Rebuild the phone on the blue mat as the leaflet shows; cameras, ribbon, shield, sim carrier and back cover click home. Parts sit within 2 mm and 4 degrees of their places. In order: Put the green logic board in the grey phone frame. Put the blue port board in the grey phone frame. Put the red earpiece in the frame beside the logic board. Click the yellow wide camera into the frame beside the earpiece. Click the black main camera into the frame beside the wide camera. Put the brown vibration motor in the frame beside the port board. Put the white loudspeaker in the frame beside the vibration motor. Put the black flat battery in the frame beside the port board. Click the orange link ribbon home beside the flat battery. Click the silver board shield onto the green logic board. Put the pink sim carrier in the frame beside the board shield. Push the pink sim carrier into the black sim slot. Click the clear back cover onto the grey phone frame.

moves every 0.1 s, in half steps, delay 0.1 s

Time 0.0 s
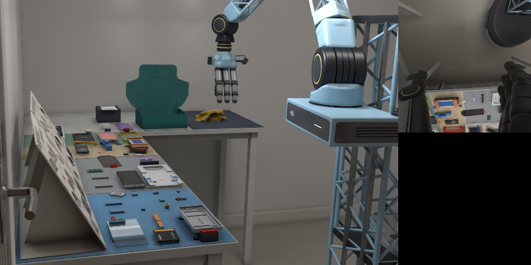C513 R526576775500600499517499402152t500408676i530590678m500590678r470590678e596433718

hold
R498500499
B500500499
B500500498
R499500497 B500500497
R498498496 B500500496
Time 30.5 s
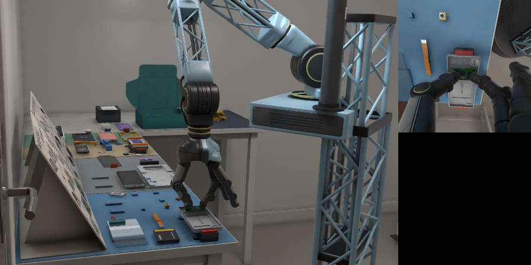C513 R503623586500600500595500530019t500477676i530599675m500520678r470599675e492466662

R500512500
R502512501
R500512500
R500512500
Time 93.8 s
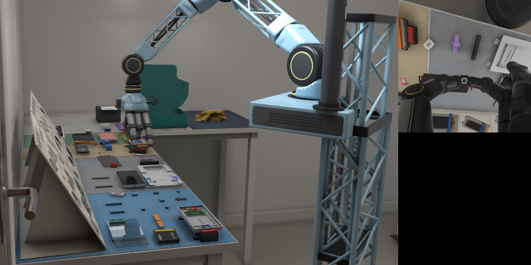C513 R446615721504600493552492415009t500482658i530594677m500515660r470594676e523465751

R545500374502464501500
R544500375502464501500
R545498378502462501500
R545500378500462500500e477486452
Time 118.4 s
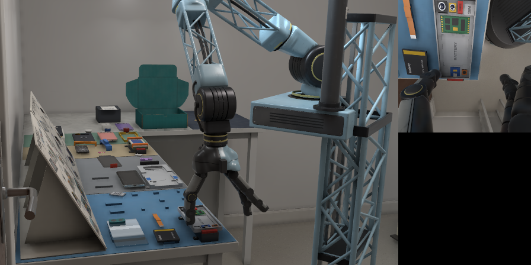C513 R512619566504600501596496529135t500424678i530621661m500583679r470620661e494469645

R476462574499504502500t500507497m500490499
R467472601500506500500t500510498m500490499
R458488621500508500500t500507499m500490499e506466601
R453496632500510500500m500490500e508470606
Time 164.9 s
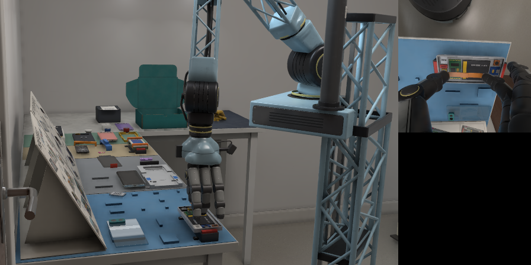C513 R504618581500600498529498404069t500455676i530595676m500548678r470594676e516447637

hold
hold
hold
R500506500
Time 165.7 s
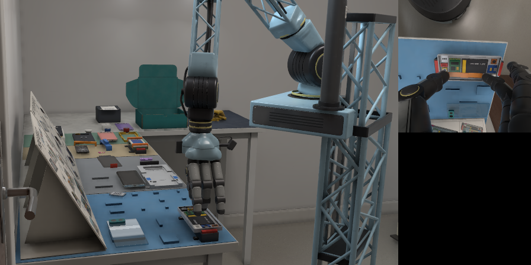C513 R504619580501600497529497404069t500455676i530595676m500548678r470594676e515448637

R503516499498498499500
R501518498
R500518500
hold
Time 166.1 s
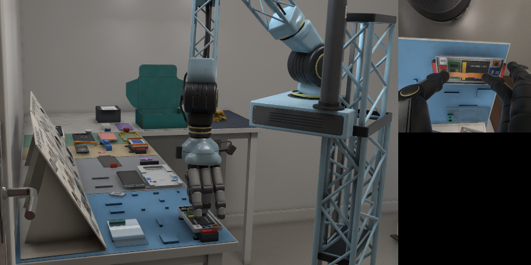C513 R504622580501600496530496405069t500455676i530595676m500548678r470594676e514450635

R500504500
hold
hold
hold
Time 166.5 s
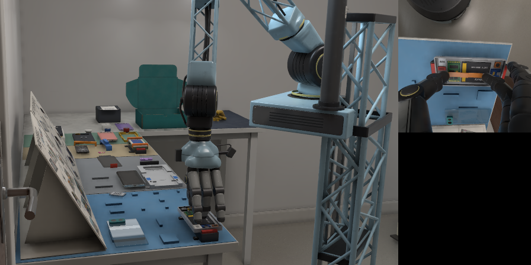C513 R504623580501600496530496405069t500455676i530595676m500548678r470594676e513451635

R502502501
R502506501
R502512501
R500512500
R500514500
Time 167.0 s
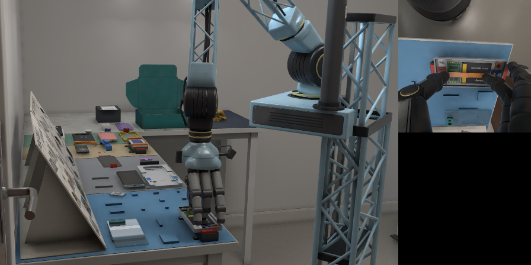C513 R504624580501600497530497405069t500456676i530595676m500548678r470594676e514451633

R500520500
R500524500
R500526500
R500530500
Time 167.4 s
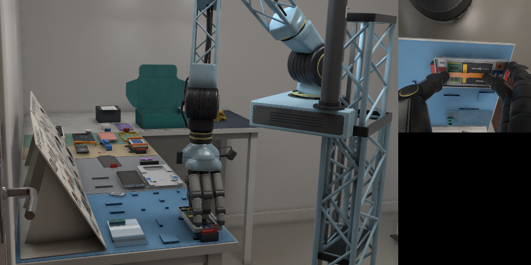C513 R504625581500600499529499404069t500456674i530595676m500549678r470594676e515451631

R500534500
R500538500
R498500499500500500500
hold
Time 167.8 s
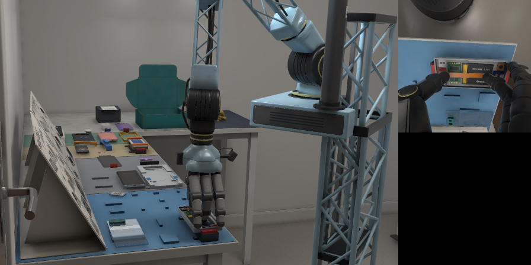C513 R504625581499600502529502404069t500456675i530595676m500549678r470594676e516451629

hold
hold
hold
R500504500
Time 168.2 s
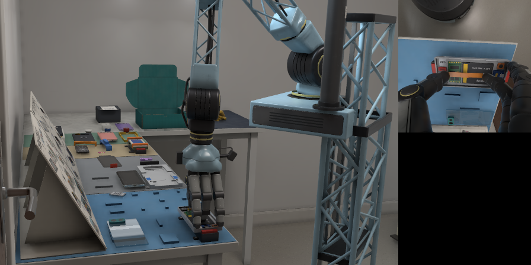C513 R504625580499600501529501404069t500456675i530595676m500548678r470594676e516451630

R500502500
R500486500
R500470500
R499456502
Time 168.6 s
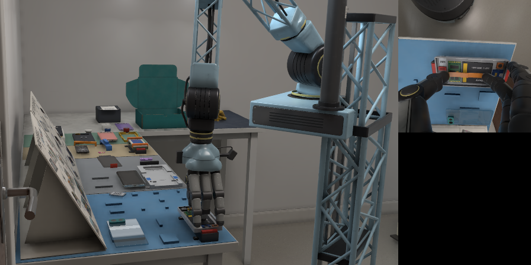C513 R504621580499600500529501404069t500455676i530595676m500548678r470594676e516449632

R501456503
R500472500
hold
R502500501
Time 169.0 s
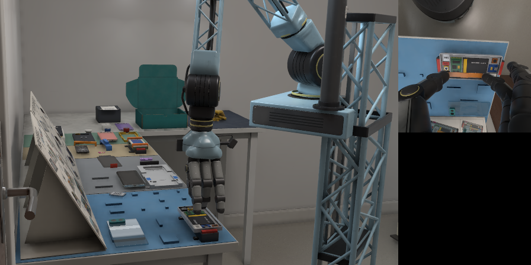C513 R504616580499600500529500404069t500455676i530595676m500548678r470594676e518446636

hold
hold
hold
R500506500498500499500
R500514500495500497500
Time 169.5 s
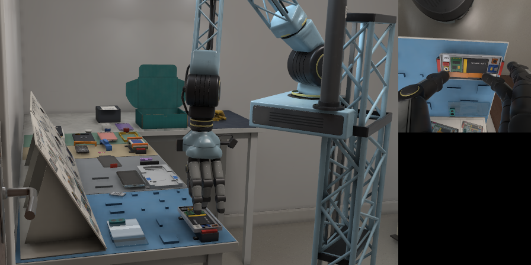C513 R504616580499600500529500404069t500455676i530595676m500548678r470594676e518446636

R500518500495500497500
R500518500495500497500
R502516501494498499500
R501518503494498499500
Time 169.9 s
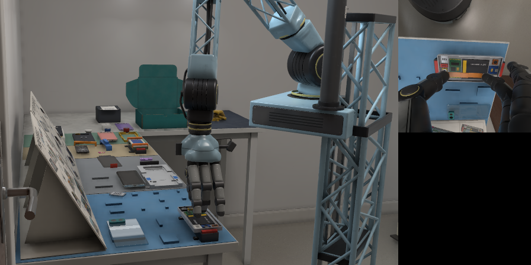C513 R504620580501600497529497404069t500455676i530595676m500548678r470594676e515448637

R501518503494500499500
R500516500495500497500
R500510500
hold
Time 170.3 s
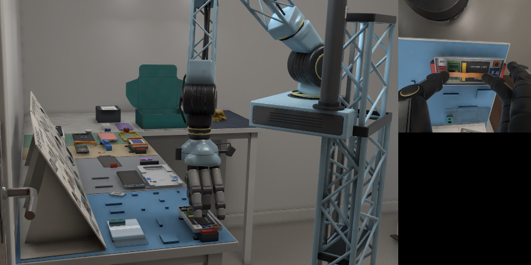C513 R504623581503600493530492405069t500455676i530595676m500548678r470594676e512451638

hold
hold
hold
R503492490502500501500
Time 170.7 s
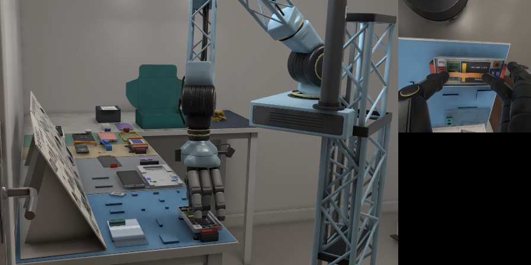C513 R504623580503600493530492405069t500455676i530595676m500548678r470594676e512451637

R508486479505502503500
R511488469508502502500
R512498468510502503500
R508510474508502502500
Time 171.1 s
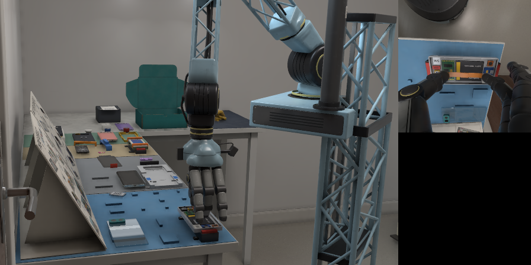C513 R506622576501600497529497404069t500455676i530595676m500548678r470594676e515450632

R506512482505500503500
R503510495
R501504498
hold
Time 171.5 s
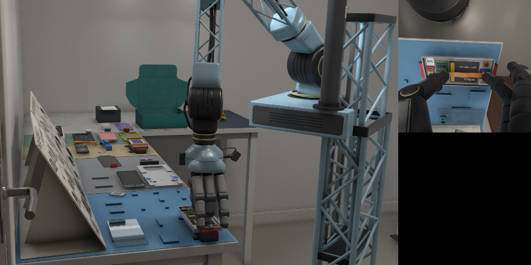C513 R506624573500600500529500404069t500455676i530595676m500548678r470594676e516452628

hold
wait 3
R500502500
R500506500
R500510500
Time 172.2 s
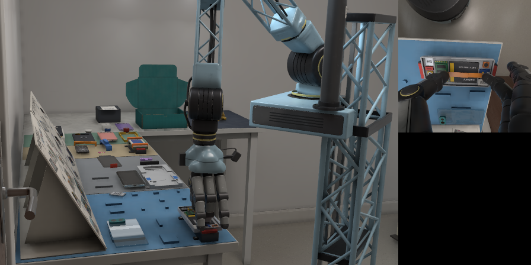C513 R506624573500600500529500404069t500455676i530595676m500548678r470594676e516452627

R500512500
R499512502
R500500500
hold
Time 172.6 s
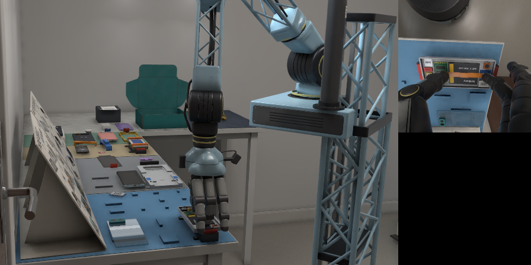C513 R506625573500600500529500404069t500455676i530595676m500547678r470594676e516453626

hold
hold
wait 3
Rt500504499i500505497m500492499r500506497
R500498500t500495500i500517491m500501500r500517491
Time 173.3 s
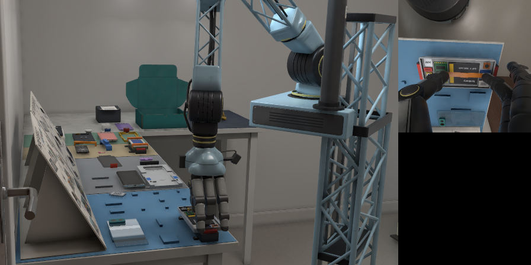C513 R506625573500600500529500404069t500455676i530598675m500547678r470598675e516453626

Rt500487500i500522487m500509500r500524485
Rt500485500i500520486m500512500r500520486
Ri500512490m500511500r500515488
Ri500509492m500505500
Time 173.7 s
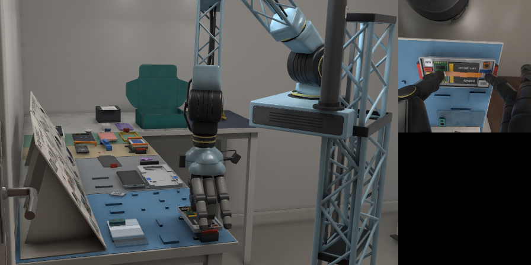C513 R506625573500600500529500404092t500441676i530619661m500557678r470620660e516453627

Rt500498500m500501500
Rt500502500i500503498
R499492502t500506500m500496500
R499484502t500505500
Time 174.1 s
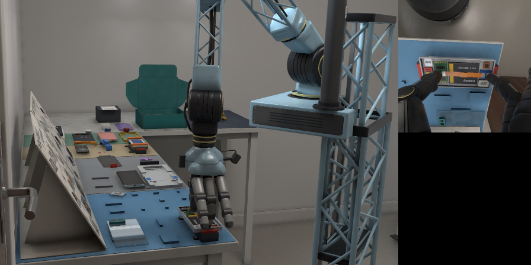C513 R506624573500600500529500404091t500443676i530625657m500557678r470624657e516453627

R500484500m500495500
Rm500495500
Rt500502500m500495500
Rt500501500m500499500
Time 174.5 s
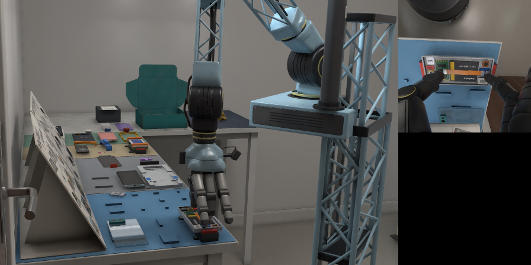C513 R506623573500600500529500404083t500445676i530625657m500551678r470624657e516451628

Rt500504500i500499501m500495500r500499502
R501500503t500502500i500500499m500498500r500501500
R499500506t500505500i500500499m500494500
R498500511498500499500t500508500i500501499m500493500
R498500511t500510500m500490500
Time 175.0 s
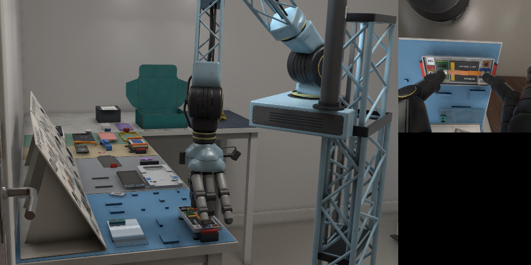C513 R506623574500600500529500404075t500448676i530624657m500547678r470625657e516451629

R497500512498500499500t500512500m500489500
R497500512498500499500t500512500m500488500
R497500512t500512500m500489500
R497500510498500499500t500505500m500495500
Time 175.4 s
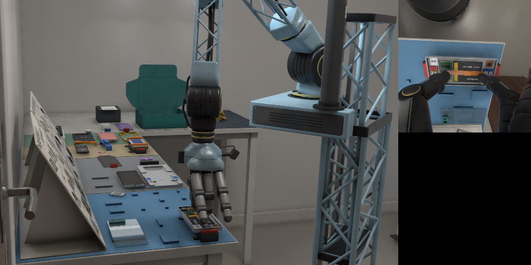C513 R506623576501600498529498404046t500463676i530625657m500532678r470624658e515451631

R497500510t500505500m500496500
R497500510498498499500t500502499i500499501m500496499r500500499
R497500512497498501500t500501500i500499500m500499500
R498500511t500503500
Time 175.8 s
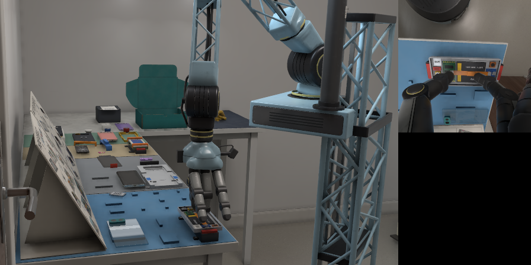C513 R505623578501600497530497405038t500466676i530624657m500528678r470621660e514451633

R498500511498500499500t500503500i500499501m500495499r500503497
R497502510t500501500i500501499m500501500r500505495
R496502511498500499500t500501500m500501500r500505496
hold
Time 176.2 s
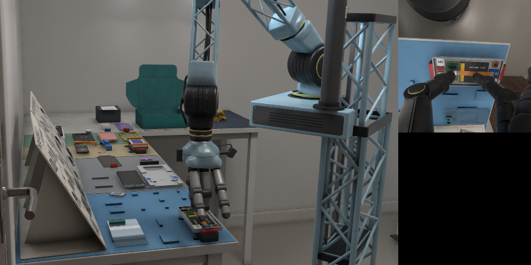C513 R504623580502600496530496405035t500468676i530624657m500527678r470619662e514451635

hold
Rr500504496
hold
hold
R502502501r500504496
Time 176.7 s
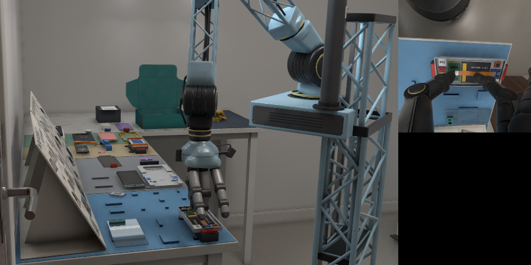C513 R504623580502600496530495405036t500469676i530624657m500529678r470622660e513450635

R500508500
R500512500
R500512500
R502512501
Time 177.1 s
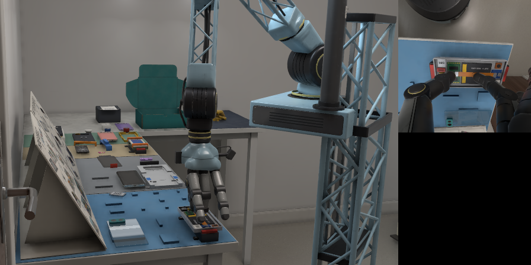C513 R504625580502600496530495405036t500469676i530624657m500529678r470622660e513451634

R502516501
R502520501498500499500
R502524501
R502530501
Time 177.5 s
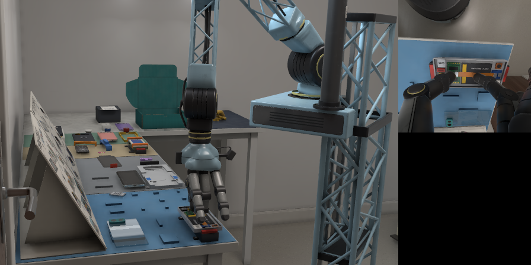C513 R504625580501600495530495405036t500469675i530624657m500529677r470622659e513452634

R502534501t500500501
R498502499500500500500m500500502
R500500500t500500502
hold
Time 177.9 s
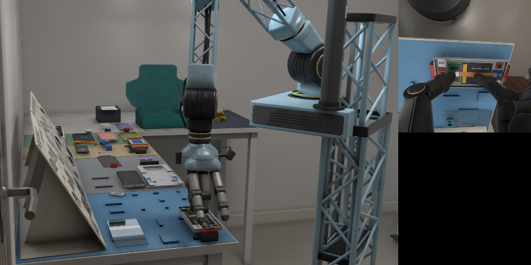C513 R504625580501600496530496405037t500469676i530624657m500529678r470622659e513451633

hold
Rm500499500
hold
hold
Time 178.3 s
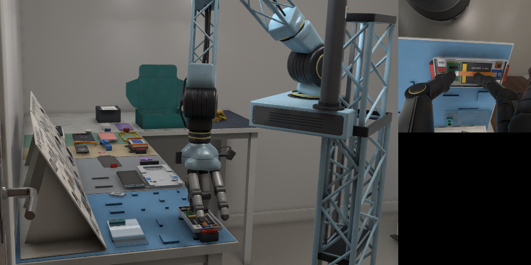C513 R504625580501600496530496405036t500469676i530624657m500529679r470622659e513451634

R502490501498500499500
R502472501
R501458503
R501454503t500500499
R502468501
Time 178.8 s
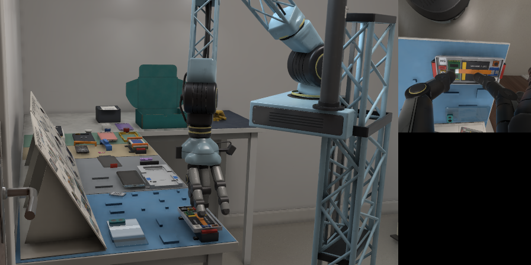C513 R504618581501600495530495405036t500469676i530624657m500529679r470622659e515447639

hold
hold
hold
hold
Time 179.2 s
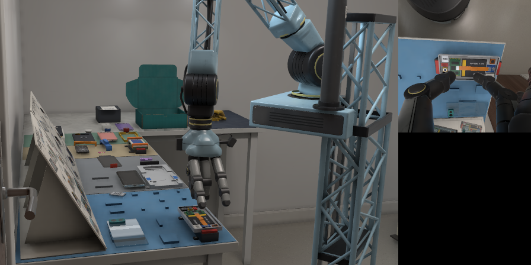C513 R504616581502600495530495405036t500469676i530624657m500529679r470622659e516446640

R486502513500496500500t500502500m500498499r500503497
R471504527500492500500i500500501m500495499r500502498
R452508544500486500500t500500501m500498500r500503497
R443508555502480501500t500501500m500498500r500503497
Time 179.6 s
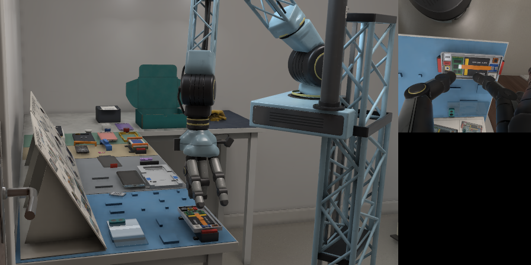C513 R501617584502600495533495406032t500470676i530625656m500526678r470621660e512447645

R430510566502472501500t500501500i500499500m500501500r500505496
R423510573502464501500
R420510578502460501500i500501499r500504497
R420508574502458501500i500503497r500501499
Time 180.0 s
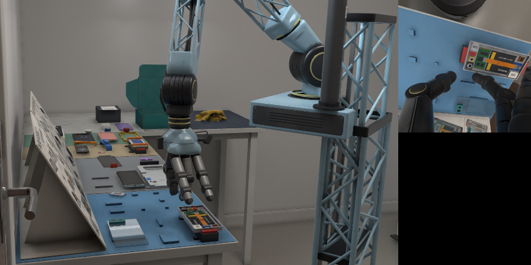C513 R485619599502600497556496417032t500471676i530621661m500526678r470625657e504452660

R423508573503456502500i500503497
R423510573503456502500i500505496
R423508573502456504500i500503497
R420506574501456503500i500505496r500502498
